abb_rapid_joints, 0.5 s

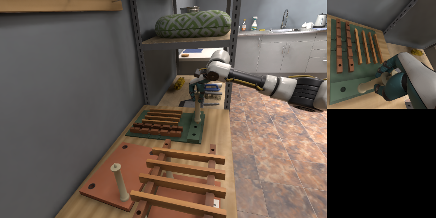R joints 23 64 77 41 -73 31, 450 -692 206, 0 -1 -100, 73 -69 0, 14, tips 15 30 124, 24 57 125, 6 61 125, -10 43 56, -22 42 51. Torso joints 353. Base. Camera 442 96 583, 20 -86 -47, -98 -18 -9
MoveAbsJ [22.6,64.5,76.8,41.0,-72.8,31.5], vmax, fine, tool0;
g_MoveTo 13.7;
Set_thumb [15.2,30.3,124.0];
Set_index [23.7,57.3,125.3];
Set_middle [6.1,60.7,125.2];
Set_ring [-9.9,43.2,55.6];
Set_little [-21.8,42.0,51.0];
Set_torso [353.5];
Set_base [0.0,0.0,0.0];

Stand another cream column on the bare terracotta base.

MoveAbsJ [22.7,64.4,76.8,40.9,-72.9,31.4], vmax, fine, tool0;
g_MoveTo 0.5;
Set_thumb [16.2,44.0,119.9];
Set_index [22.8,50.9,122.8];
Set_middle [5.9,53.1,122.1];
Set_ring [-10.1,43.5,55.4];
Set_little [-21.3,41.5,51.6];
Set_base [0.6,-16.4,9.9];
